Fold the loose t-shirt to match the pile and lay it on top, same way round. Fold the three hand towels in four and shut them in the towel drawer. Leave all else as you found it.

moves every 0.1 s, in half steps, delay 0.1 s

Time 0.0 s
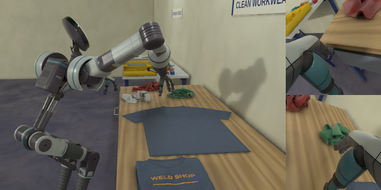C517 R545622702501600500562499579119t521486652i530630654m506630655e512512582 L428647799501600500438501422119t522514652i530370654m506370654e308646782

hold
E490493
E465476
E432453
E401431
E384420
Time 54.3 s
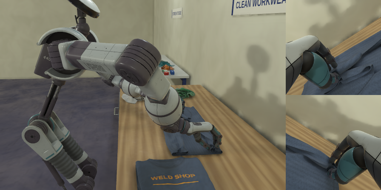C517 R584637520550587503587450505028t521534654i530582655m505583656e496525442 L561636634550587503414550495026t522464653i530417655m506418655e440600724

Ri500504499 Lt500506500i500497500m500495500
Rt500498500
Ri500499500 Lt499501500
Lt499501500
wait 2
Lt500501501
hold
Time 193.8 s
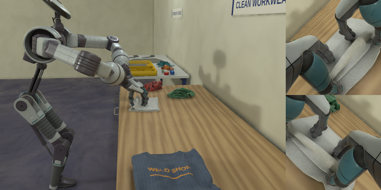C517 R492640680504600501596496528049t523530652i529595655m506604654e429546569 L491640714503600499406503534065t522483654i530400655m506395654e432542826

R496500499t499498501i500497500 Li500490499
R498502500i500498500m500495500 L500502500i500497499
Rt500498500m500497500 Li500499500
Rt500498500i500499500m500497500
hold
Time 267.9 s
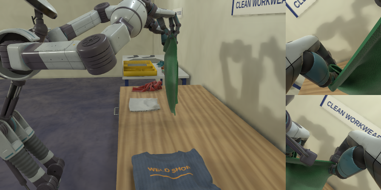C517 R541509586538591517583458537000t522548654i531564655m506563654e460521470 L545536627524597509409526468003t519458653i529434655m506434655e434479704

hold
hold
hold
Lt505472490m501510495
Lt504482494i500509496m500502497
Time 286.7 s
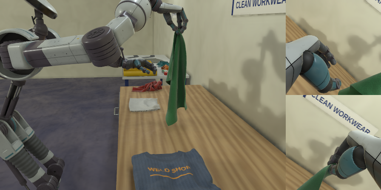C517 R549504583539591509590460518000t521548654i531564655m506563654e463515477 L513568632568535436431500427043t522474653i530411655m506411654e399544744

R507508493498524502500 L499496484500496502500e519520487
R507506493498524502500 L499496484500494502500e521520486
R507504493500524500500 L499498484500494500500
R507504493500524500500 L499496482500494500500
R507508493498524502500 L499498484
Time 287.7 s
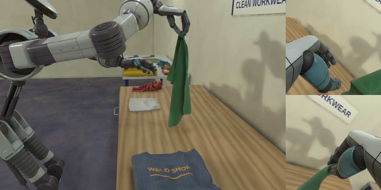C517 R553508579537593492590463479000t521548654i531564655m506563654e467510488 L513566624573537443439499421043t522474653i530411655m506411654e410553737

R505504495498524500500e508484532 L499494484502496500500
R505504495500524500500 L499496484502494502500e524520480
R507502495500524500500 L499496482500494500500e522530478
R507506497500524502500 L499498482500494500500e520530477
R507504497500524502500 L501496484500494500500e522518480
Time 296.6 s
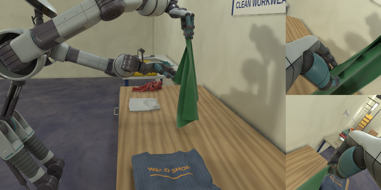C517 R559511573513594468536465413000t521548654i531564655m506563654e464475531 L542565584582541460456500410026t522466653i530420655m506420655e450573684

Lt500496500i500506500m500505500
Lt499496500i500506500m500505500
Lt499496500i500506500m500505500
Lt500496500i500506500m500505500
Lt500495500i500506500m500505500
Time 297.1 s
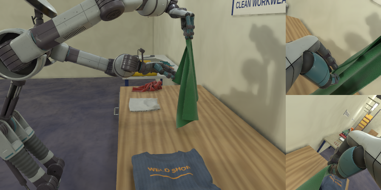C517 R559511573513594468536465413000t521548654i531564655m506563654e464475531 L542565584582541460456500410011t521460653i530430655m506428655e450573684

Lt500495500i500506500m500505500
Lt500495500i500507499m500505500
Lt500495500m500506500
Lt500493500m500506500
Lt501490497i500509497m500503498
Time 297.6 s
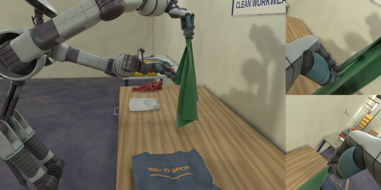C517 R559511573513594468536465413000t521548654i531564655m506563654e464475531 L542565584582541460456500410001t521457654i530435656m506436655e450573684

Lt502480493i499516494m501506496
Lt503470489i498522491m501510495
Lt503470489
hold
Li494516493
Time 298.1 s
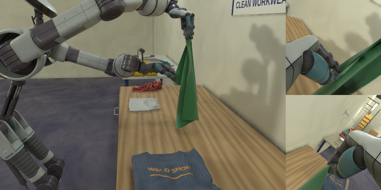C517 R559511573513594468536465413000t521548654i531564655m506563654e464475531 L542565584582541460456500410000t521454654i535441654m506438655e450573684

Li493514494
Li496516493
Li502518492m501509495
Lt507471489
Li500518492
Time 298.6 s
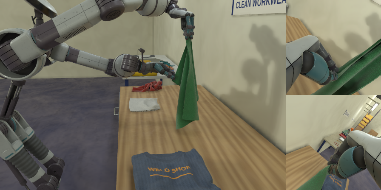C517 R559511573513594468536465413000t521548654i531564655m506563654e464475531 L542565584582541460456500410000t519454654i529439654m506437655e450573684

Lt505472489
L500500500
hold
hold
hold
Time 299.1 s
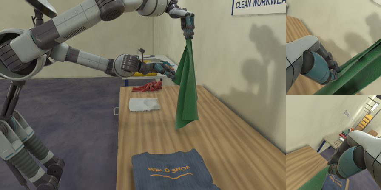C517 R559511573513594468536465413000t521548654i531564655m506563654e464475531 L542565584582541460456500410000t520452653i532439655m506438655e450573684

hold
hold
hold
hold
hold
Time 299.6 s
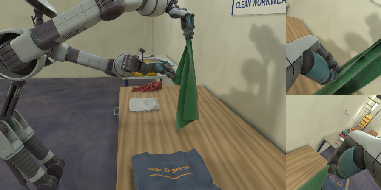C517 R559511573513594468536465413000t521548654i531564655m506563654e464475531 L542565584582541460456500410000t520452653i532439655m506438655e450573684

hold
hold
hold
hold
R496500499500496500500 L497496504504502501500
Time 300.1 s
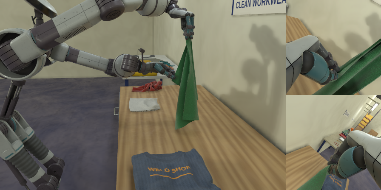C517 R559511573513594468536465413000t521548654i531564655m506563654e464475531 L542565584582541460456500410000t520452653i532439655m506438655e450573684

R492500499500492500500e491482484 L497492508506504501500
R489498496500490500500e485472481 L496488513508508501500
R487498496502488500500e484472475 L493484517512510502500
R484498497502484500500e486478463 L492482521514510503500
R483500495500482500500 L490480521514512503500
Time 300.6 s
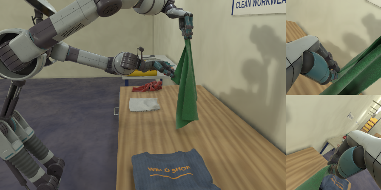C517 R557511573516594469543466416000t521548654i531564655m506563654e461471527 L541563587579545459451506413000t520452653i532439655m506438655e449570688

R481500492500480500500 L492478523516514503500
R479502494500478500500 L491476527520514504500
R477498494502476500500 L489472528520516504500e486456546
R475500493502474500500 L487472528520516504500e483454550
R475498491502474500500 L487468528520518504500
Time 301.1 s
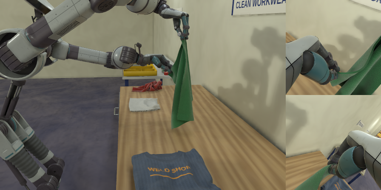C517 R552511571522594473558465426000t521548654i531564655m506563654e458467514 L538557593573553457441518421000t520452653i532439655m506438655e446562698

R473498493500474500500 L487470528522518504500
R473500491500476500500 L487468528522518504500
R475502491500476500500 L487468528522516504500
R475500489502474500500 L486466530520516504500
R474498489502474500500 L485466528520518504500e476452540
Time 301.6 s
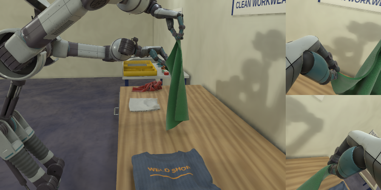C517 R546511569528593478573464442000t521548654i531564655m506563654e453465499 L534550600565564458429530436000t520452653i532439655m506438655e441551709

R472498489500474500500 L483464525520518504500
R472500489500476500500 L483462525522516504500
R474500489500476500500 L483462525522516504500
R474500489502474500500 L483462525522518504500
R474500489502474500500 L483462525519518506500e472454533
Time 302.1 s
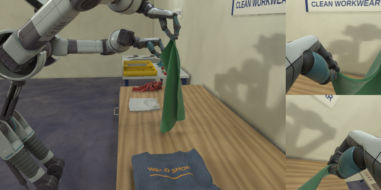C517 R539511567533593484584463460000t521549654i531564655m506563654e447467484 L530541607557573462420538453000t520451653i532439654m506438655e436540719

R472500487500474500500 L484460523519516506500
R472498487500474500500 L482460521520516504500
R472500487502474500500 L482462519522518504500
R474500489502474500500 L483462517522518504500
R474500489500474500500e479530447 L483462515520516504500
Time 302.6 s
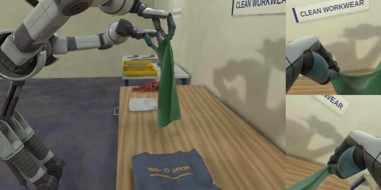C517 R532511564536593493591463480000t521549654i531564655m506563653e441471469 L525532613549581469413542474000t520451653i532439654m506437655e429530725

R475500489500476500500e479532447 L483462513520516504500
R475502489502476500500 L485462514520516504500
R473500491502474500500 L484464511521518506500e486460508
R474500489500474500500 L484462509521518506500e489458504
R474500489500474500500 L482462507520516504500e489460504
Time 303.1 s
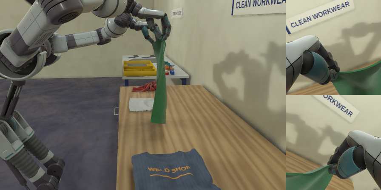C517 R525511562538593501593462501000t521549654i531564655m506563653e435478456 L520523617542588478410542495000t520451653i532439654m506437655e426521728

R475502489500476502500 L484466509520516504500e491470503
R479500492502478502500 L486468508518514503500e494472501
R481500494502480500500 L488472508516512503500
R483502493500482500500 L489478506514512503500
R485498493500484500500 L489476504512510502500
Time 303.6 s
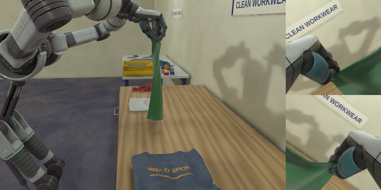C517 R519511560537593508590462520000t521549654i531564655m506563653e428484446 L516515619538592487409540513000t520451653i532439655m506437655e424513729

R489500496502488500500 L491482503509508504500
R491500496502490500500 L493486503508506503500
hold
hold
hold
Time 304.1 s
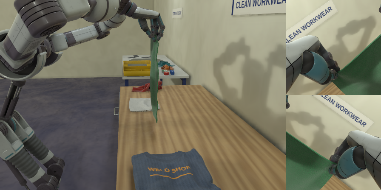C517 R517511559536593511588462527000t521549654i531564655m506562653e425487442 L515511620536593491409537520000t520451653i532439655m506437655e423509728

hold
hold
hold
hold
hold
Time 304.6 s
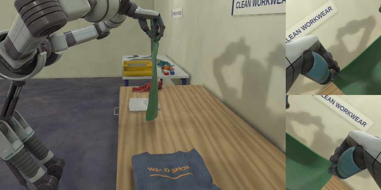C517 R517511560536593511589462527000t521549654i531564655m506562653e425487442 L515511620536593491409537520000t520451653i532439655m506437655e423509728

hold
hold
hold
hold
hold
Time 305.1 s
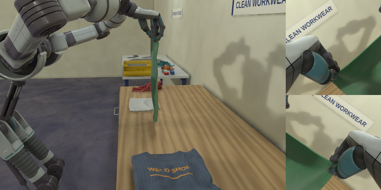C517 R517511560536593511589462527000t521549654i531564655m506562653e425487442 L515511620536593491409537520000t520451653i532439655m506437655e423509728

hold
hold
hold
hold
hold
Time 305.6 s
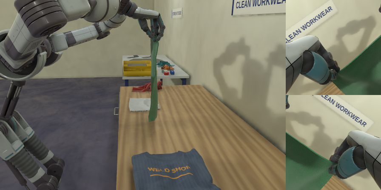C517 R517511560536593511589462527000t521549654i531564655m506562653e425487442 L515511620536593491409537520000t520451653i532439655m506437655e423509728

hold
hold
hold
hold
hold
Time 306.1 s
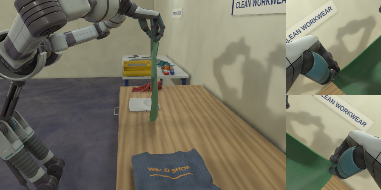C517 R517511560536593511589462527000t521549654i531564655m506562653e425487442 L515511620536593491409537520000t520451653i532439655m506437655e423509728

hold
hold
hold
hold
hold
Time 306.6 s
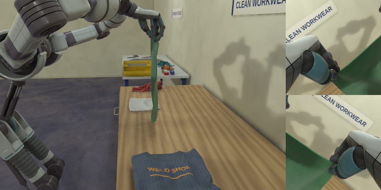C517 R517511560536593511589462527000t521549654i531564655m506562653e425487442 L515511620536593491409537520000t520451653i532439655m506437655e423509728

hold
hold
hold
hold
hold
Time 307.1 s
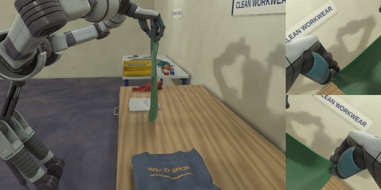C517 R517511560536593511589462527000t521549654i531564655m506562653e425487442 L515511620536593491409537520000t520451653i532439655m506437655e423509728

hold
hold
hold
hold
hold
R493502503 L494500501
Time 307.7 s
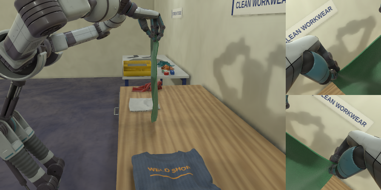C517 R517511560536593511589462527000t521549654i531564655m506562653e425487442 L515511620536593491409537520000t520451653i532439655m506437655e423509728

R487502504498500502500 L487502504502500500500
R483504505 L483504505502498502500
R481504507499502504500e497488504 L481502507
R476508508499502504500 L477504506502498502500
R474506508497502504500 L474504508501496504500
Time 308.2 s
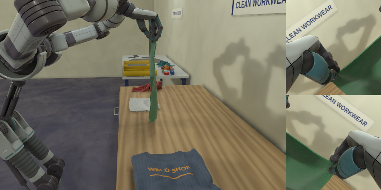C517 R514512561535593510589464527000t521549654i531564655m506562653e425486442 L512512621535593492409536520000t520451653i532439655m506437655e422509730

R472508509497502504500e508506503 L472506509501496504500
R470508511497502504500e514516503 L470504511501496504500
R467512512499502506500 L465508512501496504500
R465510512499502506500 L463508512501496506500
R461512513497502506500 L459508513503496507500
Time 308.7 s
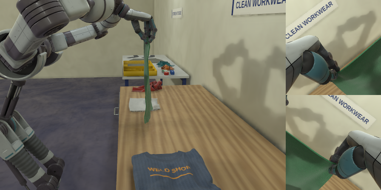C517 R506514563532594508591467526000t521549654i531564655m506563653e426487443 L504514623533594494407533516000t520451653i532439655m506437655e418509732

R457512513497502506500 L457508514503496507500e478490510
R455512514497504506500 L455510514503494507500
R455512514497504508500 L453510514503494507500
R454514516497504508500 L453508514503494507500
R457514514497504508500e502480511 L454508516501494508500
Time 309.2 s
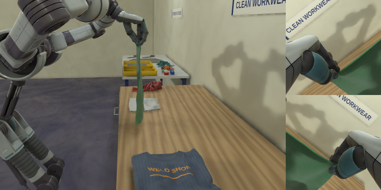C517 R495518566527596506593472524000t521549654i531564655m506563653e427485445 L492516627528596497405528513000t520451653i532439655m506437655e413508735

R456514516497502508500 L455510514503494509500
R457514514497502508500e512494514 L455512514503494507500
R459522513497504506500e524512514 L457518514503494509500
R469532513497504506500e525514511 L463524514503496509500
R488540510 L480532511
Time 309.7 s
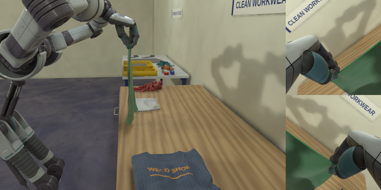C517 R484522570522597503595478521000t521549654i531564655m506563653e430483448 L480520631523597500403523508000t520451653i532439655m506437655e408508739

R507544505 L497542508
R520544502500500502500 L516546503500498502500
R531540499 L528542501e506514499
R539534499499500504500 L536536501499500504500e507510497
R540532501 L540532501
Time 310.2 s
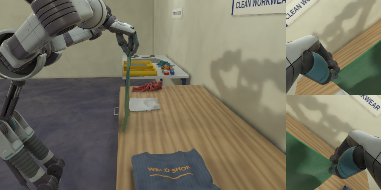C517 R485532572520598502596480521000t521549654i531564655m506563653e434488450 L480530633520598501402520507000t520451653i532439655m506437655e406512740

R542528504502498502500 L542530502500500502500
R542530504502498502500 L542532504500500502500
R542526502500500502500e511512504 L542528504500500502500
R540530501500500502500e513510508 L542528502500500502500
R540530501500500502500e513514506 L540530501500500502500
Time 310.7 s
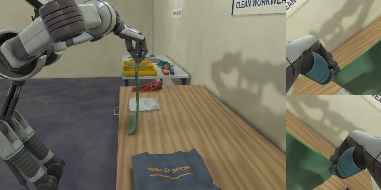C517 R496540572517599501596483521000t521549654i531564655m506563653e438492451 L491537633517598501402517507000t520451653i532439655m506437655e410515738

R540528501e513516506 L540530501500500502500
R540532501500500502500e515516509 L540534503
R540532501e514514511 L542532504500500502500
R540530501502500502500 L540530501
R538532501 L540532503500500502500
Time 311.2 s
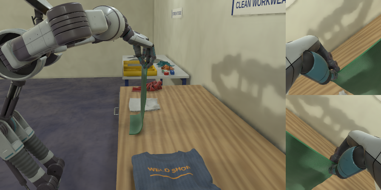C517 R507548572515599501597485521000t521549654i531564655m506563653e442496454 L502545634515599500401515507000t520451653i532439655m506437655e415519736

R538532501500500502500 L538534501
R538532501 L540532501500500502500e514508492
R540530501 L540532503
R540530503502500502500 L540530503
R540532501 L538532503500500502500
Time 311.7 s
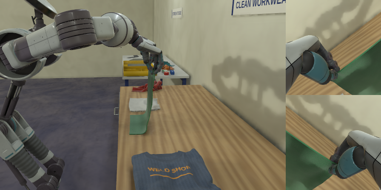C517 R517556573513599501597487521000t521549654i531564655m506563653e446501457 L512554634513599500401513507000t520451653i532439655m506437655e419522734

R538532503e514514513 L538532501
R538534501500500500500e514512513 L538534501500500502500
R538532501500500502500e514512513 L538534503
R536534501e514512513 L538534503
R536536503 L538536503500500502500
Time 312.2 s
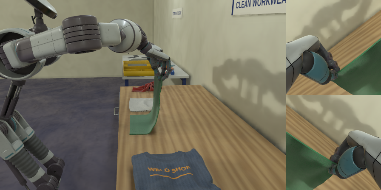C517 R527565573511599501597489521000t521549654i531564655m506563653e450504460 L522562634511599500401511507000t520451653i532439655m506437655e423526730

R538532503500500500500 L538534503
R538532501500500502500 L538532501
R536532501 L536534503500500500500e515508486
R535532500 L536532503500500502500
R532530502500500500500 L532530502
